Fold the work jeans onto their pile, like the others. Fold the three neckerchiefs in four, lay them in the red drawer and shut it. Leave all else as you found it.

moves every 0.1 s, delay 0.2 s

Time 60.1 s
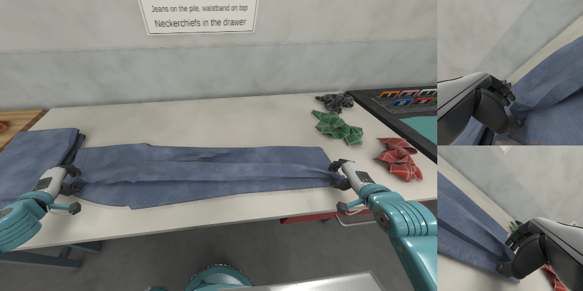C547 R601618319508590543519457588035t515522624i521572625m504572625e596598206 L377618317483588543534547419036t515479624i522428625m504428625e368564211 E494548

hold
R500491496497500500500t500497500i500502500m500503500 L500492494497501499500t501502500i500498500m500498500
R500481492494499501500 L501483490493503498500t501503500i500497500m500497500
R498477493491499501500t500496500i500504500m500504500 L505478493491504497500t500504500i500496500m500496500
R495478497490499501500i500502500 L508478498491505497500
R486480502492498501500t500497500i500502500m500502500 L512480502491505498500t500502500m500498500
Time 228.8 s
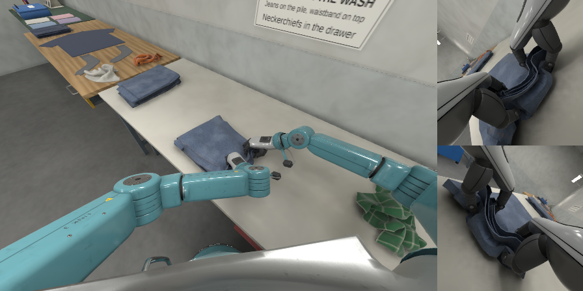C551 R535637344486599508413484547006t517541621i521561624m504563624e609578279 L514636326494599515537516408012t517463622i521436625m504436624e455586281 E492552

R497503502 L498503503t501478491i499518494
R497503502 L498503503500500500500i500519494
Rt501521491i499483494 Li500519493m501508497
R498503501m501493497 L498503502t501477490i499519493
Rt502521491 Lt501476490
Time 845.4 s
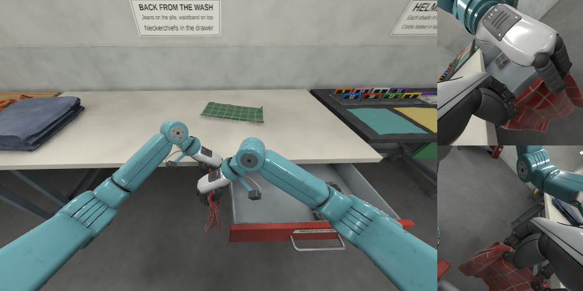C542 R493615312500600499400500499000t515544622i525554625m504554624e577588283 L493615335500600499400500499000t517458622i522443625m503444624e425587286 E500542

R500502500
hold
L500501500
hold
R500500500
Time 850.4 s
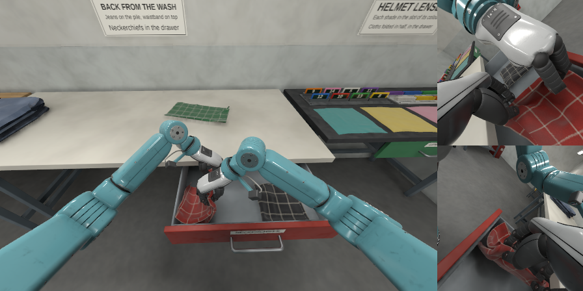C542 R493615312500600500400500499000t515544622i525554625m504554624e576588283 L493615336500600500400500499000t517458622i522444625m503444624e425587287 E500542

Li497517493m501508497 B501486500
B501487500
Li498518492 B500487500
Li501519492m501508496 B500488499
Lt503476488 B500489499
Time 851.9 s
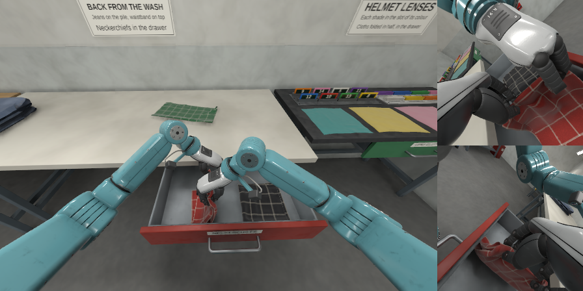C542 R493615312500600500400500499000t515544622i525554625m504554624e577588283 L493615336500600500400500499000t518458623i525444625m505444624e426587286 E500542

hold
hold
hold
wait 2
R502502500500500501500 L502502500500500501500
R504503500 L504503500
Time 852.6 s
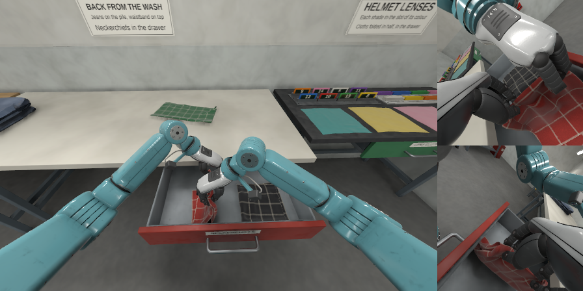C542 R493615312500600500400500499000t515544622i525554625m504554624e577588283 L493615336500600500400500499000t518458623i525444625m505444624e425587286 E500542

R505504501500500502500 L505504501500500501500
R505504501500500502500 L504504501500500501500
R505505500500500502500 L504504501500500502500
R504504500500500502500 L505504500
R504504501500500502500 L505504500500500502500
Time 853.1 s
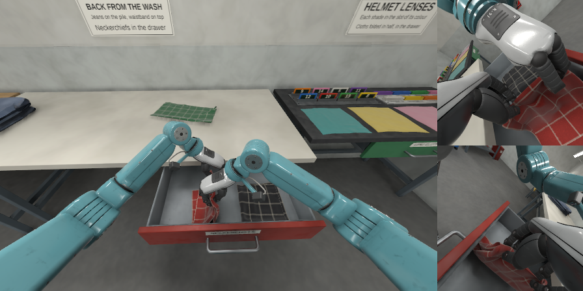C542 R495617312497600500400497499000t515544622i525554625m504554624e579589281 L495617336498600500400498499000t518458623i525444625m505444624e427587287 E500542

R505504501500500502500 L504504501
R505504501500500502500 L504504501500500501500
R504504500500500502500 L504504500500500501500
R504505500 L505504500500500502500
R505504500500500502500 L505504501
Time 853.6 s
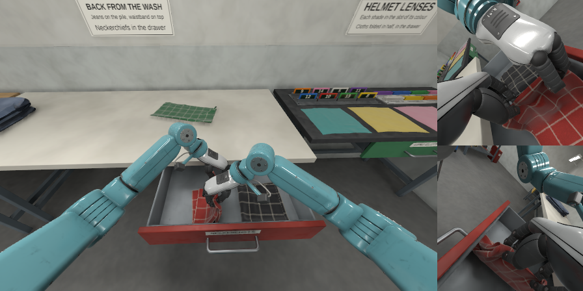C542 R497619313493600500400493499000t515544622i525554625m504554624e582591278 L497620336495600500400495499000t518458623i525444625m505444624e430587287 E500542

R505504501 L504504501500500502500
R504504501500500502500 L504504500
R504505500500500502500 L504504500500500501500
R505505500499500502500 L504504500500500501500
R505504501500500502500 L504504501500500502500
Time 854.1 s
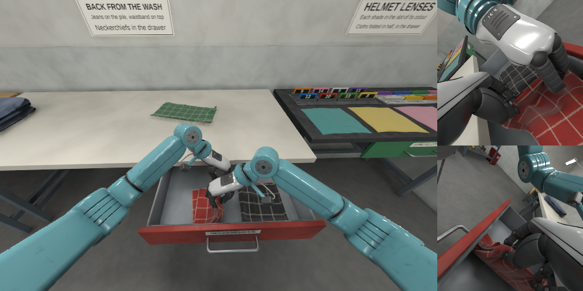C542 R500622313490599500401490499000t515544622i525554625m504554624e585592276 L499622336492600500400492499000t518458623i525444625m505444624e432587288 E500542

R504504501500500502500 L504504501
R504504500500500502500 L505504500500500501500
R505504500 L505504500500500501500
R505504500500500502500 L505504501500500502500
R505504500 L504504501
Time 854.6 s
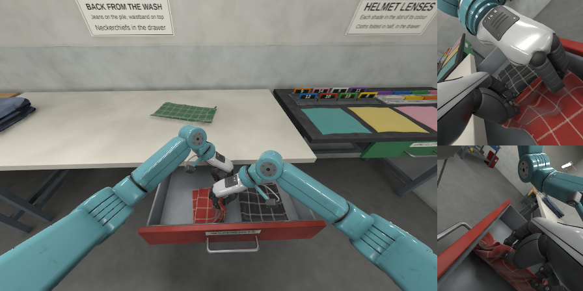C542 R502624313487599500401487499000t515544622i525554625m504554624e587593274 L501624336490600500401490499000t518458623i525444625m505444624e434586288 E500542

R504504500500500502500 L504504500500500501500
R504504501 L504504500500500501500
R504505501500500502500 L504504501500500502500
R505504501 L505504501
R505504500500500502500 L504505500500500501500
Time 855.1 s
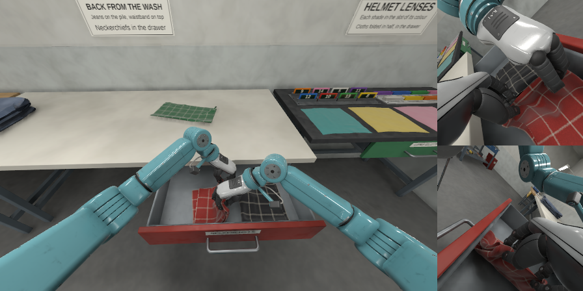C542 R504626313483599500401483499000t515544622i525554625m504554624e589594271 L504626337487599500401487499000t518458623i525444625m505444624e438586289 E500542

R504504500 L504504500500500501500
R504505500500500501500 L504504500500500502500
R504504500500500502500 L505504501
R505504500 L505505500500500501500
R505505501500500502500 L504504500500500501500
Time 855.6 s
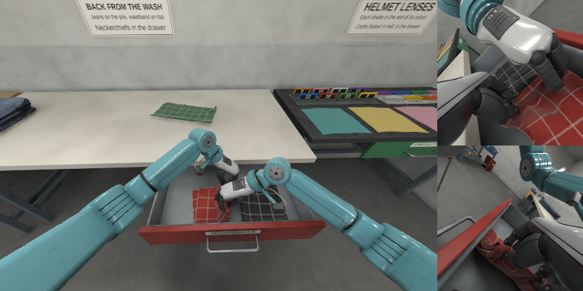C542 R506628313480598500402480499000t515544622i525554625m504554624e591595269 L506628337485599500401485499000t518458623i525444625m505444624e441585289 E500542

R504505501 L504504500500500502500
R504504500500500502500 L505504501
R505504500 L505504501500500501500
R505505500500500501500 L504504500500500501500
R504504500500500501500 L504504500500500502500
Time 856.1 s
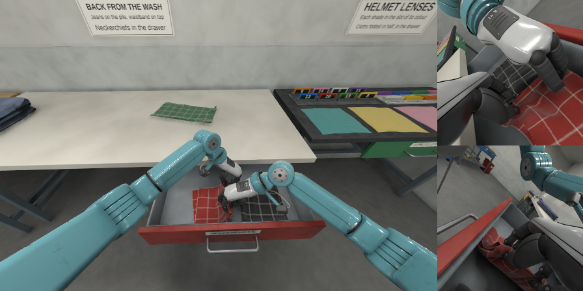C542 R509630314477597500403477499000t515544622i525554625m504554624e592595267 L508630337482598499402482499000t518458623i525444625m505444624e444584289 E500542

R504504500500500502500 L504505500
R504504501500500502500 L504504501
R504505501500500502500 L504505500500500501500e502496503
R504504500 L505504500500500502500e502494504
R505505500500500501500 L504504501e503495503
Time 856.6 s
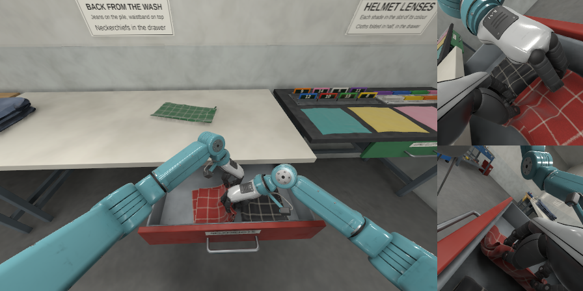C542 R510632314475597500403475499000t515544622i525554625m504554624e593596265 L510633337480598499402480499000t518458623i525444625m505444624e446584290 E500542

R504505500500500501500 L504504500500500501500e504496501
R504505500500500502500 L504504500e504496501
R504504500 L504505500500500501500e505497501
R504505500500500501500 L504505501500500501500e505497501
R503505501500500501500 L504505501500500501500e505497501
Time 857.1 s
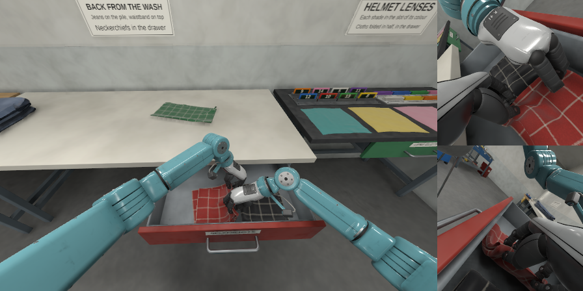C542 R513635314472596500404472499000t515544622i525554625m504554624e594597263 L512635337478597499403478499000t518458623i525444625m505444624e449581291 E500542

R503504501500500502500 L504504500500500501500e504497501
R504504500 L503505500e504497501
R504505500500500501500 L503505500500500501500e505496501
R504505500500500501500 L504505500e505496501
R503505500 L504504500500500501500
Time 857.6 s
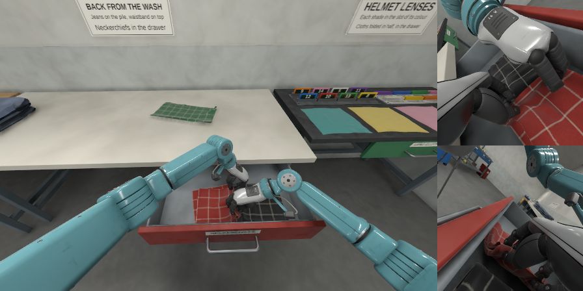C542 R515638314470595500405470499000t515544622i525554625m504554624e595597261 L514638337476597499403476499000t518458623i525444625m505444624e451579292 E500542

R504505500500500501500 L504505501
R504505500500500502500 L504505501500500501500
R504505500 L503505500
R503505501500500501500 L503504500501500501500
R503505501500500501500 L503505500501500501500
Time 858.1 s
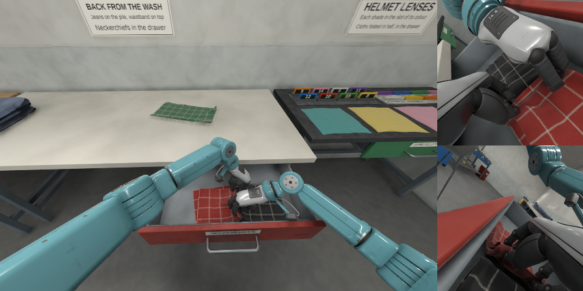C542 R516640314468595500405468499000t515544622i525554625m504554624e595598260 L516640337474597499403474499000t518458623i525444625m505444624e454578292 E500542

R503505500 L503505500500500501500e507495502
R503505500500500501500 L503505500500500501500e507493502
R502503500 Le504496502
L501501500
hold
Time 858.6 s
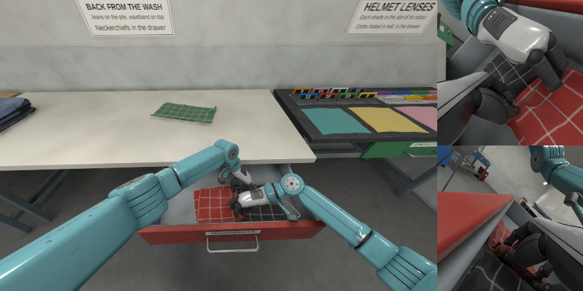C542 R518643314466594500406466498000t515544622i525554625m504554624e595599259 L517643338473596500404473499000t518458623i525444625m505444624e457577292 E500542

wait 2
R500498500t503521490i495485493m500493497 L500498500t500478489i495516493m500507496
R500497501t502510496i495492497m500498499 L500497501t499489496i496509497m500503499
R500496501t500492501i497505500m500508501 L500496501t498507501i498496500m500493501e499495503
R500496500t501492502i498504501m500504501 L501496501t498508501i499497500m500496501e498494504
R500496500t502485502i499510501m501509501 L500496501t498514501i499490500m500491500e498494504
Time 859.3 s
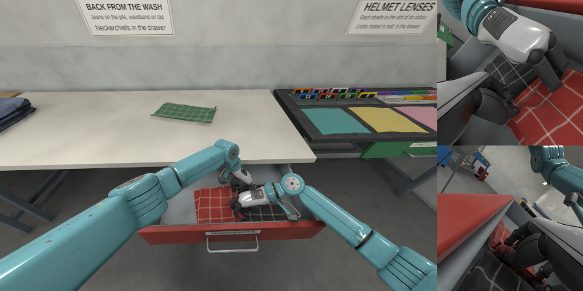C542 R518642314466594500406466498000t514544622i524554625m504554624e595599259 L517642338473596500404473499000t517458623i522443625m504444624e457576292 E500542

R501496501t501492501i499505500m500503500 L500496500t499506501i500496500m500498500e498496503
R500495501t500491500i499507500m500507500 L500495501t500508500i500494500m500494500e498495503
R500496501t500490500i500510500m500510500 L500496500t500509500i500491500m500491500e498496503
Lt500509500
R500499500t500494500m500506500
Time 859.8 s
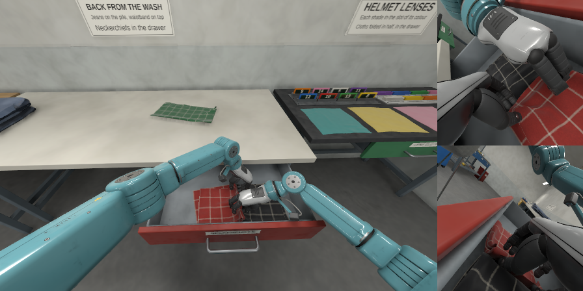C542 R518640315466594500406466498018t515530624i521563625m504563625e596598260 L518640338473596500404473499019t515470624i521436625m504436625e456574294 E500542

hold
hold
hold
hold
R502495500500500498500t500499500i500501500m500501500 L502494500500500499500t500501500i500499500
R503489500500500494500t500498500i500502500m500502500 L503488500500500497500t500502500i500498500m500498500
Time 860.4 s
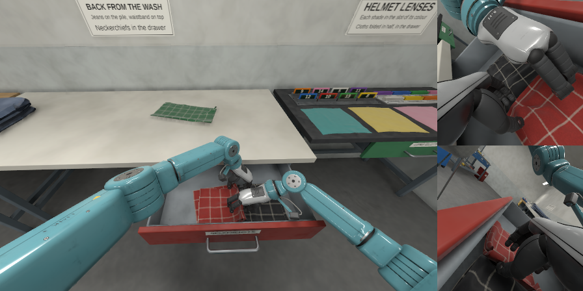C542 R518639315466594500406466498036t515521624i521572625m504572625e596598260 L517639338473596500404473499036t515479624i521428625m504428625e456573294 E500542

R504483500500500491500 L504482501500500496500e490491507
R503479500499500490500t500498500i500502500m500502500 L504480501499500495500t500502500i500498500m500498500e489487508
R501477501500500490500 L502478500499500493500e483488508
R499477500500500490500t500498500i500502500m500502500 L500477499500500492500t500502500i500498500m500498500e478493506
R498477500500500491500 L497478500500500491500e477497504
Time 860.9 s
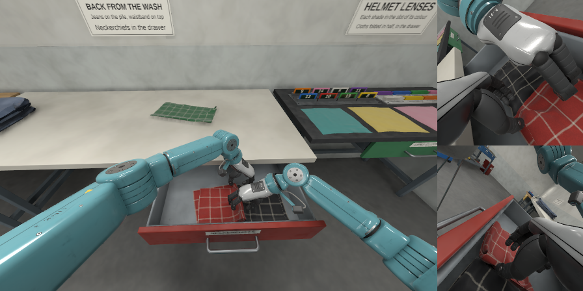C542 R520631315478598499402478499040t515519624i521574625m504575625e598594263 L519631338479598499402479499040t515481624i521425625m504425625e452570296 E500542

R498478500500500491500t500498500i500502500m500502500 L497478500500500491500t500502500m500498500
R497479500500500492500m500501500 L497479500500500492500
R497481500500500493500t500498500m500501500 L497481500500500493500i500499500
R497485500500499494500t500499500 L497485500500500494500
R498488500500499496500 L498489500500500495500
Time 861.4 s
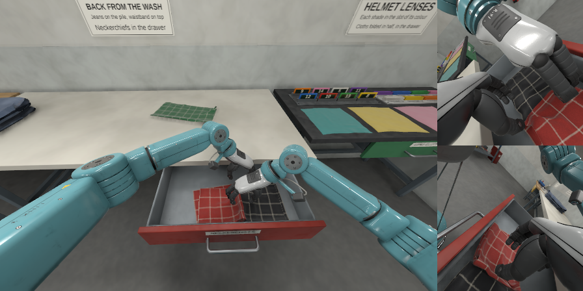C542 R519619315495600500400495499045t515517624i521577626m504577625e597587272 L519619338495600500400495499044t515483624i521424625m504423625e440567299 E500542

R499493500500500498500 L499494500
hold
hold
R499500500 L500499500
R499495500e499494500 L500494500e503501496
R500486500e498486498 L500486500e507498491
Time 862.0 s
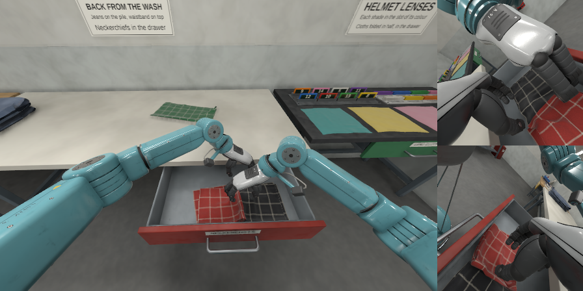C542 R519616315500600500400500498045t515517624i521577626m504577625e596585275 L518616338500600500400500499045t515483624i521423625m504423625e437568298 E500542

R500478500e496480496 L500478499e510492488
R500473499e495477496 L500473499e511487488
R500474499e496477496 L500474500e511485489
R500477500e496478496 L501477500e510483490
R500480500e496479496 L500480500e509482491
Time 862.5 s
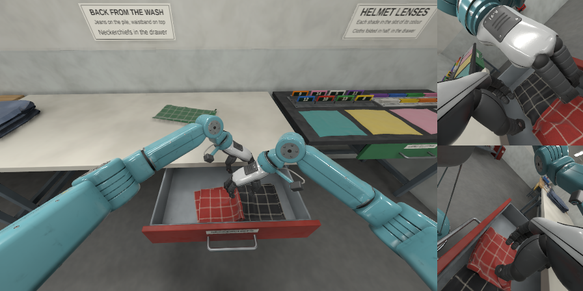C542 R519614318499600500400499498046t515517624i521577626m504577625e595585277 L518614341500600500400500499045t515483624i521423625m504423625e441572298 E500542

R500480500e496479496 L500481500e509482491
R500482500e496480496 L500482501e511483491
R500486501e495482495 L501487500e512485490
Re496489495 Le510491491
R500499500 L500500500
